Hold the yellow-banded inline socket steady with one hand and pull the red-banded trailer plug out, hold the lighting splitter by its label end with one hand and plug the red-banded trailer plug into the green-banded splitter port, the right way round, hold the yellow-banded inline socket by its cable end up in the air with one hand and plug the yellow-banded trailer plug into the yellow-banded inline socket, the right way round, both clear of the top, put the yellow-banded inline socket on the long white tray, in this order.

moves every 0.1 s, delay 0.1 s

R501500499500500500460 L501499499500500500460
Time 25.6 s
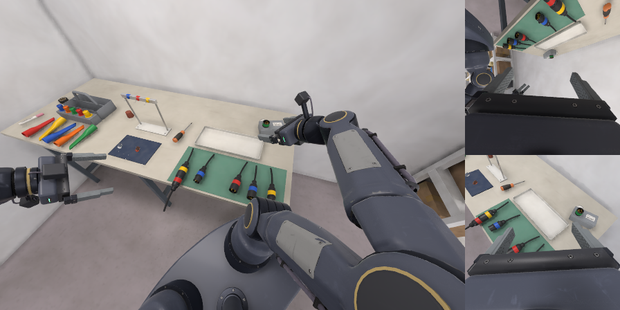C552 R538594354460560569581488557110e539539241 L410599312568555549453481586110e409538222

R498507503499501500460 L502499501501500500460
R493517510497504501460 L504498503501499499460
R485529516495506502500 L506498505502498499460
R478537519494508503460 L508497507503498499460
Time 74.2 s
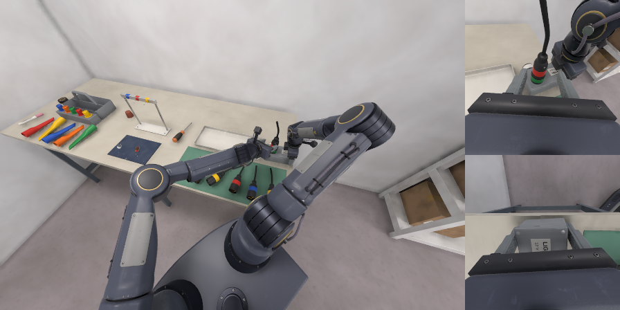C552 R585676384516598509476513404085e582564322 L548640376565545561573486433058e446597300

R513500533502497499500 L485496484486492491500
R512500533502497499500 L482499484486492492500
R511500533502497499500 L481502482486492492500e477502497
R510500533502497500500 L481503482486492492500e477505497
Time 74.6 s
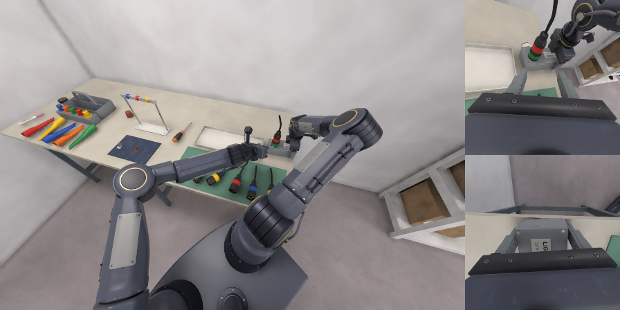C552 R590676396516598510480513403085e584571327 L541639370564550559577465447058e437594299

R510500534502497500500 L480505481486491492500e478506497
R508500533502497500500 L480506481486491492500e478506496
R507500534502497500500 L478509480486491492500
R505500534502496500500 L477509480486491492500
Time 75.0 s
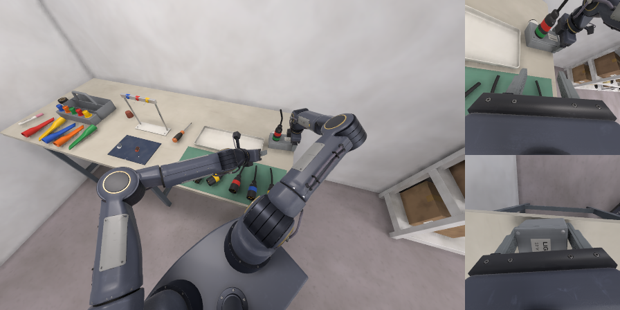C552 R595677411516598510484513402085e584583335 L532642362562555556577445468058e425597297

R502500535502496500500 L478510480486490493500
R499500534502496500500 L478510480487490493500e477510493
R496500534502496500500 L478510480487490493500e478512493
R492500533502495500500 L478510480487490493500e478511492
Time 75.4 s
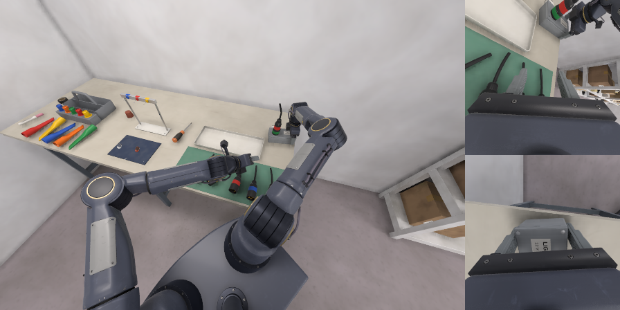C552 R595676423515598511489513401085e580591342 L523645355560558554574434489058e417599295

R487500531502495500500 L479510480487490493500e479508491
R482500528502495500500 L478509480487490493500e479508490
R477499525502495500500 L478508480487489493500e478509489
R475500519502495500500 L481506482488490494500e483509491
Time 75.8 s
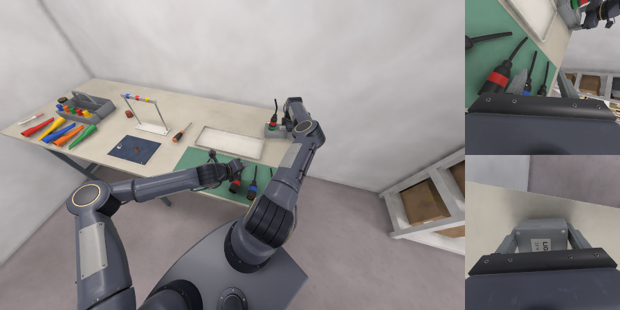C552 R589676436514598512497513401085e569602352 L513650346558563552566426516058e405604289

R477500513502496500500 L485504485490492495500
R484500507502497500500 L490502490493495497500
R491500504 L495501495
L499500498499499500500
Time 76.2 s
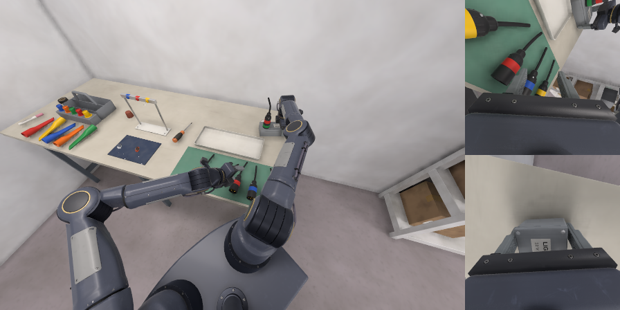C552 R583677439513598513501513401084e566604355 L509652342557565550560425529058e402606287

R498500501
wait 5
L500500499
hold
hold
L500499499
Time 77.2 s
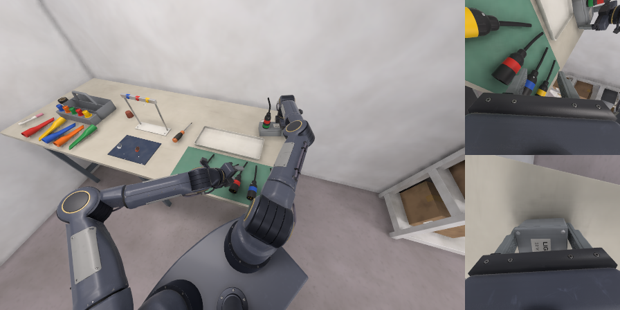C552 R583677439513598513501513401084e565604355 L509652342557566550560426529058e402606287

R500499498500500500500
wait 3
R500498498500500500500
hold
hold
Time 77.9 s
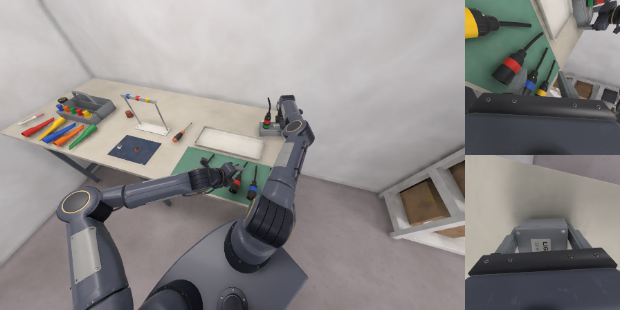C552 R583677439513598512500512401084e565604355 L509652342557566550560426529058e402606287

hold
R500498499501500500526
hold
hold
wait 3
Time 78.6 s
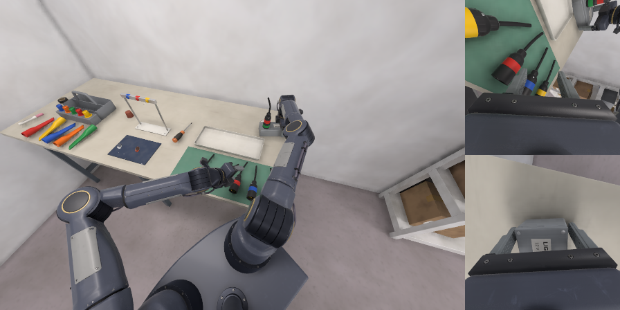C552 R583676439513598512500513401110e565604355 L509652342557566550560426529058e402606287

L500499499500500500493
R498491498502500500500 L501500498498498499500
R497478497502499499460 L502501498495495497500
R497466495501498499460 L503502497491492495500
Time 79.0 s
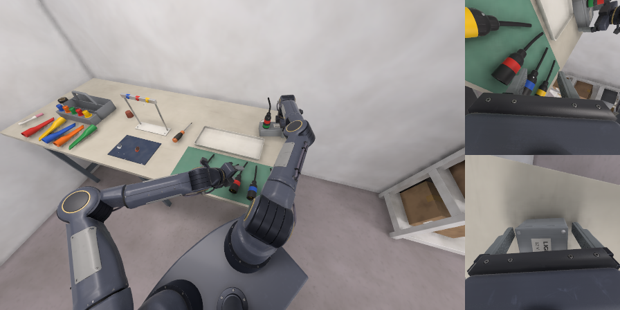C552 R582674439513598514501514401110e567600353 L509652342557566549559426532058e402606287

R496461492499496499460 L502502497489489494500
R496468484498492499500 L501503497487488494500
R495480474496486498460 L499503498486487493500e502508502
R493492463495482497472 L498502499487486493500
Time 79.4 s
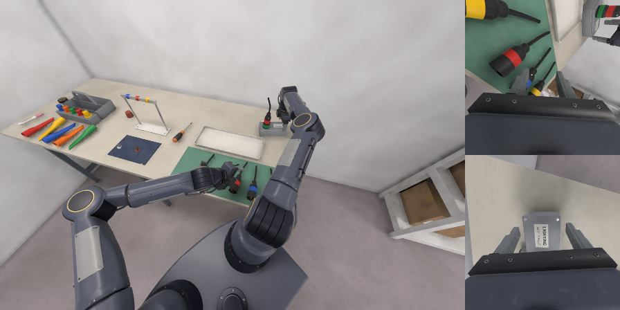C552 R581662436514598514507513401080e569591350 L510653341555569547548428550051e403607288

R488496455495481497500 L496502500487486494500
R486497447495482498500 L495502500487487494500
R484498443495483498500 L493503501487486494500
R483498442495484498500 L492503502487485494500e499508500
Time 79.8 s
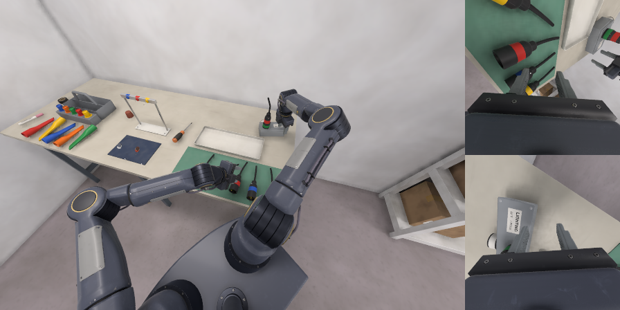C552 R576660416515598511536505407052e577572335 L508655342552573543527437573051e404610289

R482499443495485499500 L491502502487486494500
R482500443495486499500 L490503503488486495500
R482501444495486499500 L489503503488485495500
R482501443496486499500 L488503504488485495500
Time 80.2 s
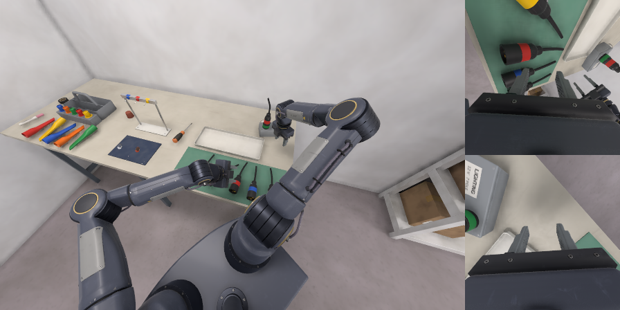C552 R568661393516598508555498416052e577559323 L504657344550577540506451587051e403613289

R482501442496486499500e491475473 L486503504487485495500
R482500443496487499500e488477474 L486504505488485495500
R482501444495487499500 L487505505488484496500
R481502443495485499500 L486505506488484496500
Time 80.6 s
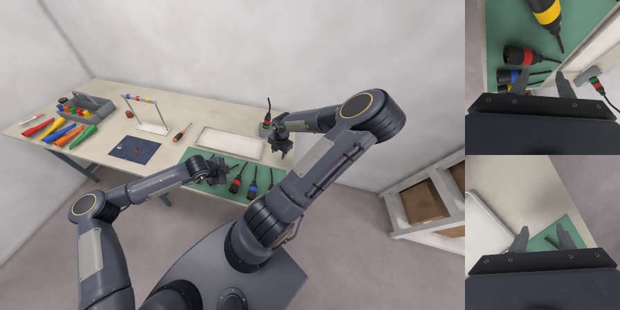C552 R561661370517598505570492429052e571548312 L499658346547580536483468593051e402613288

R481503444495484499500 L486505506489484496500
R481503444495483500500 L485506506489484496500
R482503447494483500500 L485506506489484496500e500506500
R484504453494482499500 L485507507489484496500
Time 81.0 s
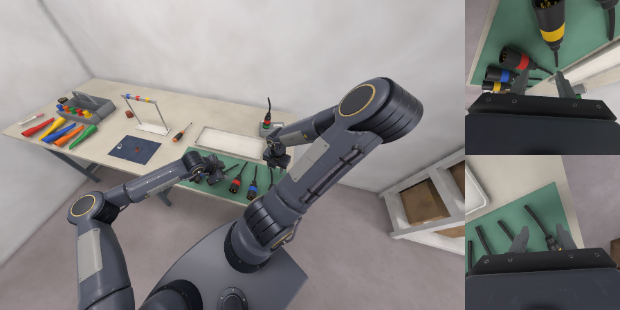C552 R554662350517598503583487445052e564541306 L494660349544583534463483591051e402614288

R486505460494481499500 L485508507489483496500
R490504474495483500500 L487507506490485497500
R494504484495486500500 L490506505492488498500
R497503493496490500500 L493504504495492499500
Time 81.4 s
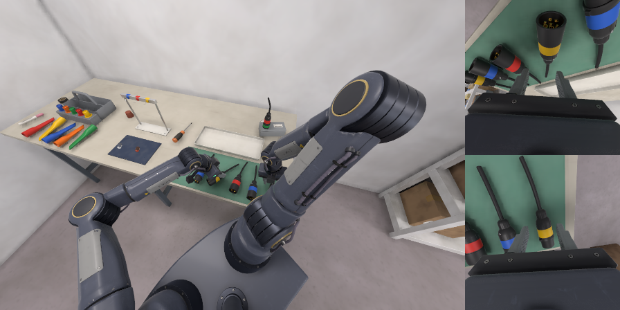C552 R549664334518598500594483469052e558537303 L488663352541586530442499582051e401616287

R499501497498495500500 L496502501497495499500
R499500499
R499499499500499500500 L499500499
hold
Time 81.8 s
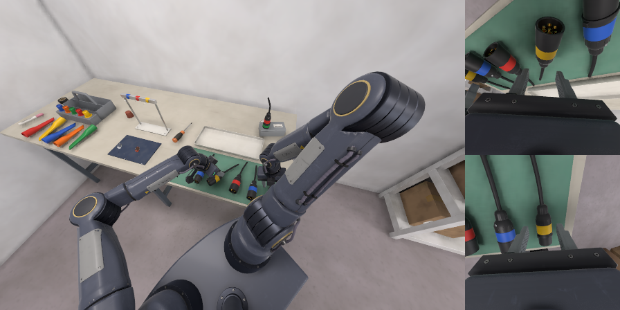C552 R548665332518598498596482479052e560538304 L486665353540587528435505576051e401616287

hold
R500500499 L500500499500500501500
R502503500496501502500e515509505 L502504501498501502500
R504506501492502504500 L505510504495501504500
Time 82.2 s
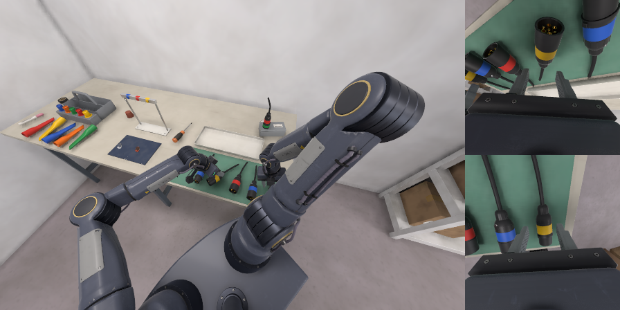C552 R548665332518598497596482480052e562540305 L486665353539588528436505576051e403616288

R506510501488502505500 L508516506493501505500
R506513500486502506500 L508520506493502505500
R504519497489502505500 L507521505
R502523493494501502500 L507519503499500501500
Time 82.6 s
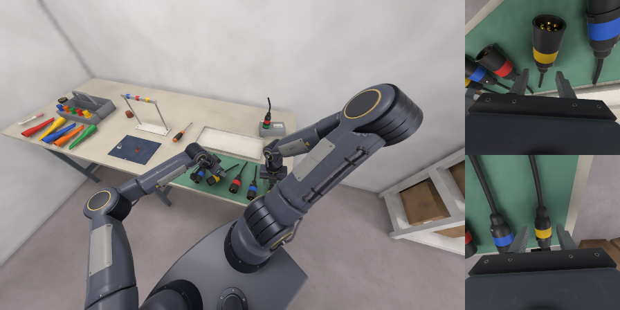C552 R550670333510597480597486479052e575550312 L489672356534592519437508577051e411617293

R501520492 L505514502
R501514495500500500500 L503509501
R500507497 L501505500
R500502498
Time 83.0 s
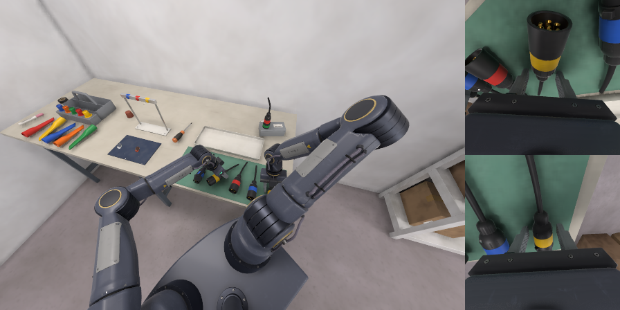C552 R550677331509597477597486480052e579556316 L491678357534592519437508577051e413619294

L500499499
R500499499500500500460 L500499499500500500460
R500499499500500500460 L500499499500500500460
R500499499500500500460 L500499499500500500460
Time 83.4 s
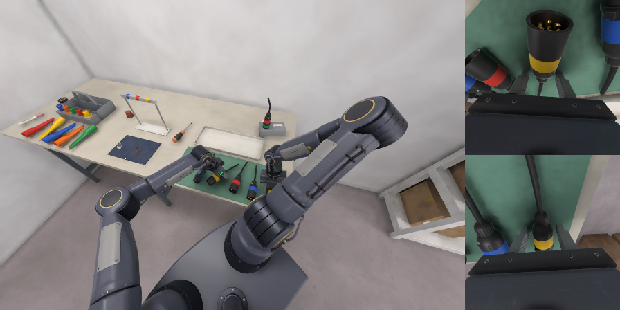C552 R550678331509597476597486479052e579557316 L491678357534592519437508577051e413620294

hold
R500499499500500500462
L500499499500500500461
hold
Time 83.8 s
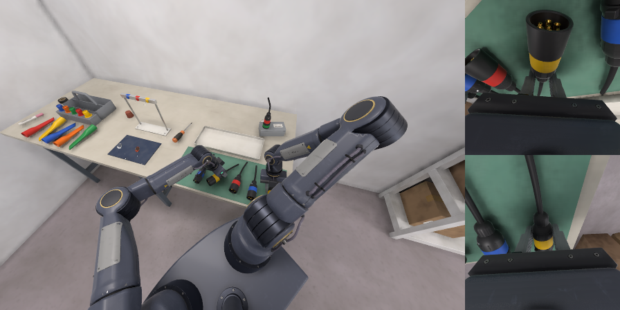C552 R550678331509597476597486480036e579557316 L491678357534592519437508577024e413620294

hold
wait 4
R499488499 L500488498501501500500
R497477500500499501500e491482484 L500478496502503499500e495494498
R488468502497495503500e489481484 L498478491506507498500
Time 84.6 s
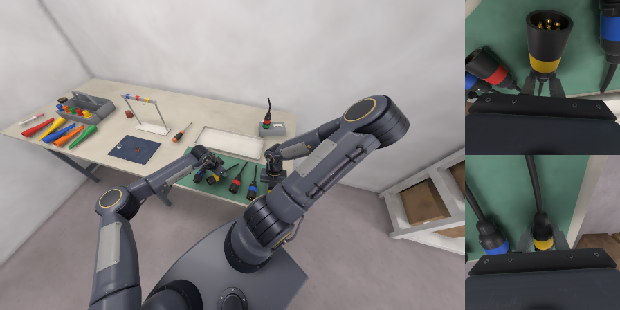C552 R550674331508597477597487480036e577553313 L491674357535592519438507578024e412618293

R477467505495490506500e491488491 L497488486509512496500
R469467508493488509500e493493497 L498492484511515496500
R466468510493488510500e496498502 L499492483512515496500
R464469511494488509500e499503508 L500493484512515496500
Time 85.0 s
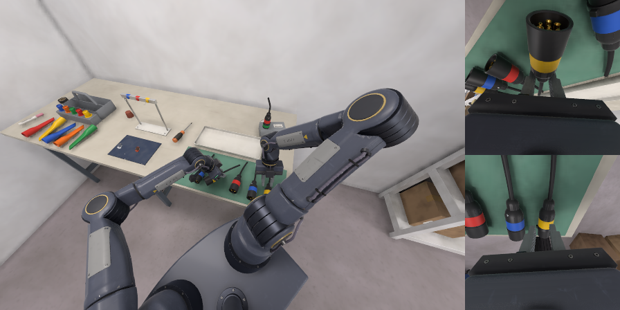C552 R541662334503595470600494493018e574549311 L490671352542587524452499588024e406620290

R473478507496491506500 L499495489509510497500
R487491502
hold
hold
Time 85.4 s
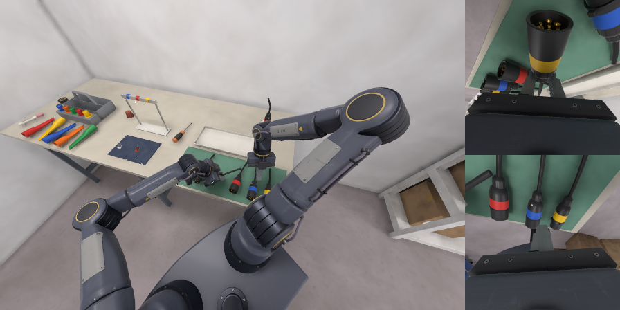C552 R532655337500594466600501504000e573550313 L490669349548583528462491592024e399622285

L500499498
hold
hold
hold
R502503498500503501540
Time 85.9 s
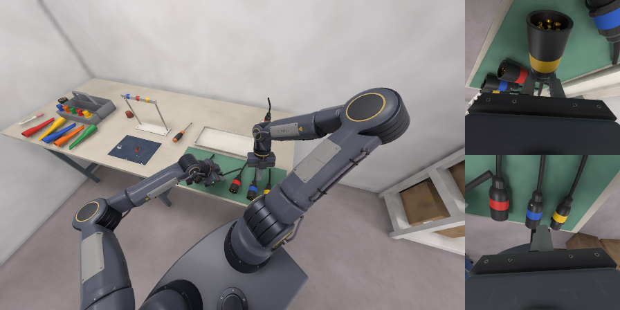C552 R532655337500594466600501504000e574550313 L490669349548583528462491592024e399622285

R505508497500507502540
R513511495500510503540
R520511494500512504540
R526510492500514505534
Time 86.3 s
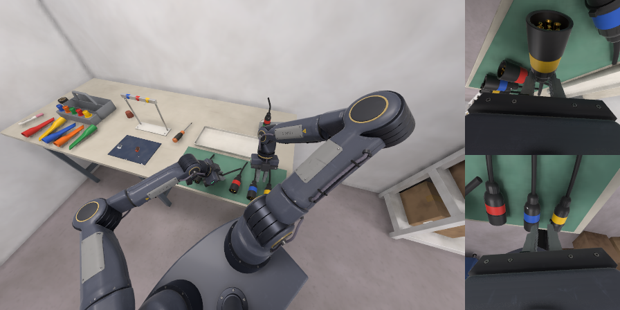C552 R536659336493594466600504493025e576551312 L490669349548583528462492592024e399622285

R527509492500513504500
R524508493500512504500
R517507495500509503500
R510505496499506502500
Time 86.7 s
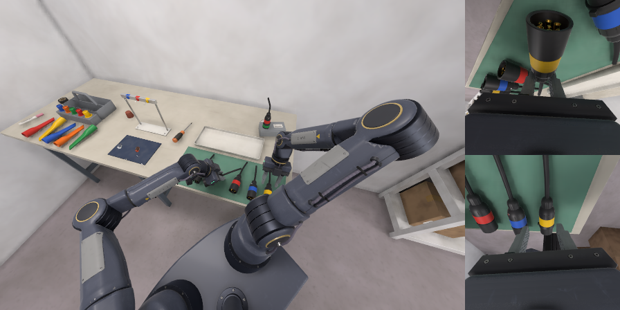C552 R546663333481593469596511474052e580551304 L490669349548583528462492592024e399622285

R505503497
hold
hold
hold
R497510495
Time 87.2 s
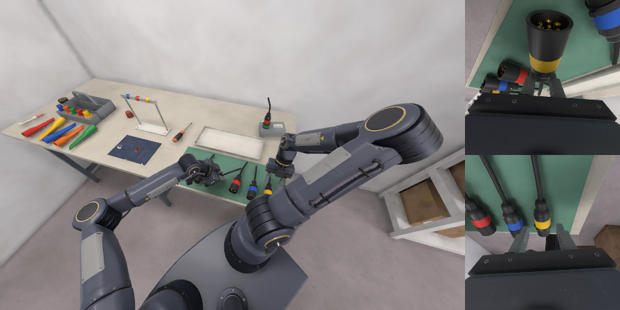C552 R548664333479592468595512472052e581552303 L490669349548583528462492592024e399622285

R495520491500501499500
R493527489
R494527489
R495521491
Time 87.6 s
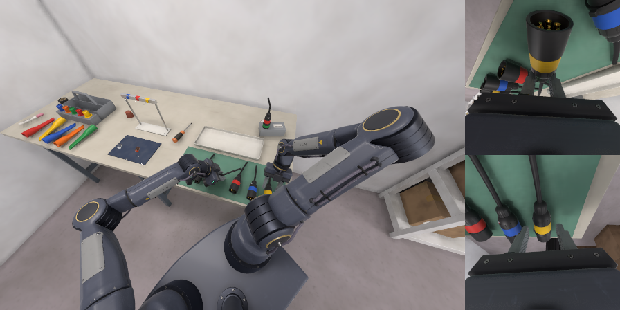C552 R546673330480593468595511471052e586559309 L490669349548583528462491592024e399622285

R497513494
R498505497e505507502
R499501498
hold
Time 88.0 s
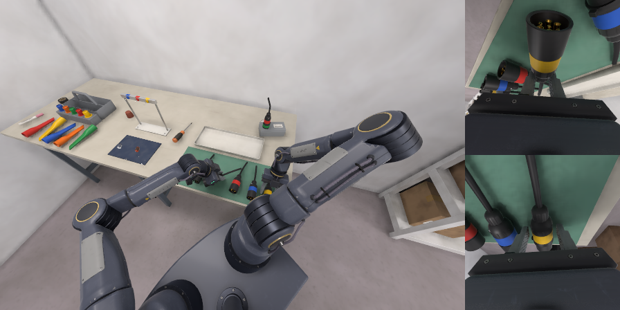C552 R544678328480593468595511471052e588562310 L490669349548583528462492592024e399622285

R500499499500500500460
R500499499500500500460
R500499499501500500460
hold
R500500499500500500460
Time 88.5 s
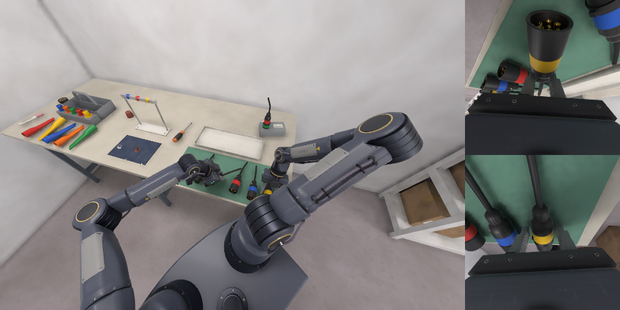C552 R545678328480593469595511471038e587561310 L490669349548583528462492592024e399622285

R500500499500500500490
R500500499500500500490
R500500499500500500490
hold
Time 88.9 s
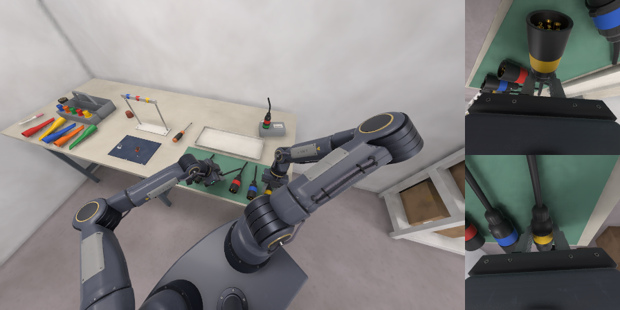C552 R545678328480593468595511471036e588562310 L490669349548583528462491592024e399622285

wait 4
R500493499 L499488499501501500500
R500486499 L497477501503502501500
R501483499499502499500 L490476506508505504500
R501487500499505497500 L484484511512507507500
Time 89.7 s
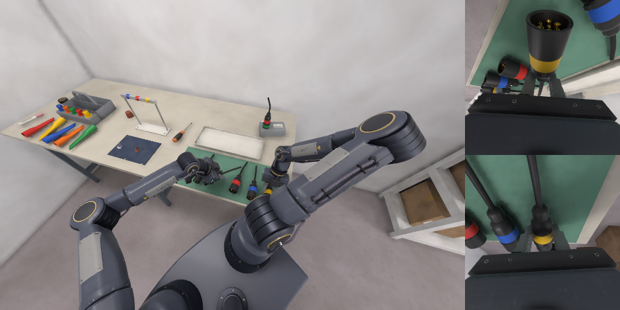C552 R545675328480593468595511471036e585558308 L489664349548583529464488592024e398618285

R500490502498508496500 L480488515515509508500
R499493503497509496500 L479488516515509509500
R498494504497509496500 L479489515515509509500e491495493
R497494505498509496500 L480489515515509510500e493496494
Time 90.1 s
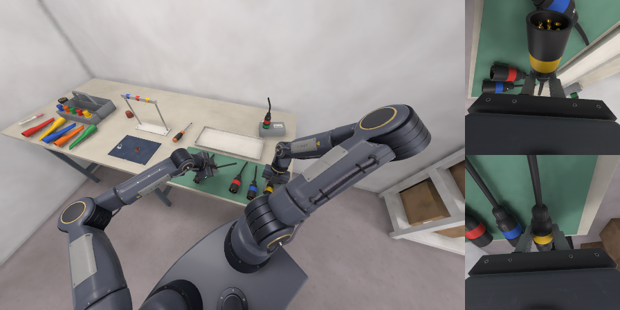C552 R545671329481593467592505462036e583555308 L482660355543581539476469592024e396615283

R495492505498509495500 L480491514514509510500
R494492506498509495500 L480490514514508511500
R492492508498509496500 L480492514514508511500
R491491509498509496500 L481491514514508512500
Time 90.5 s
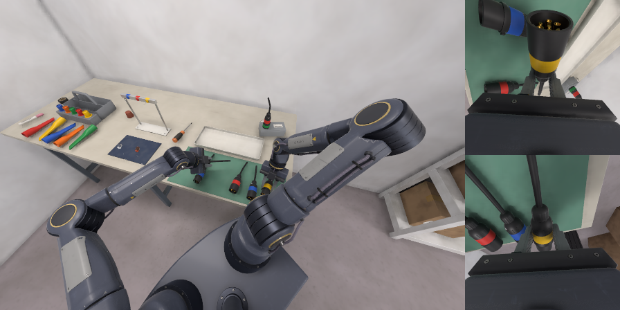C552 R543669332483593467587498450036e580553310 L474656362537578550494448585024e393613281

R490490509498509495500 L481492514513508512500
R489490510498509495500 L480492514513508513500
R487489511498509496500 L480493514513507513500e496496496
R486489512498509496500 L481493513513507513500e496497496
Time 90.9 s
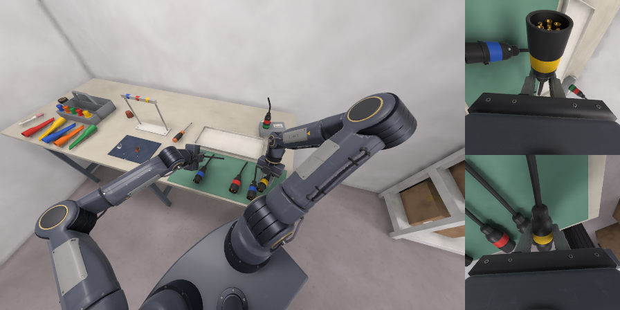C552 R539665336485593466579491439036e576552313 L466653368531573561514433573024e391609279

R485488513498509495500 L481494513513507514500e497498497
R484488513498509495500 L482494513512507515500
R484488513498509495500 L482494513512506515500
R483488513498509495500 L482494512511506515500
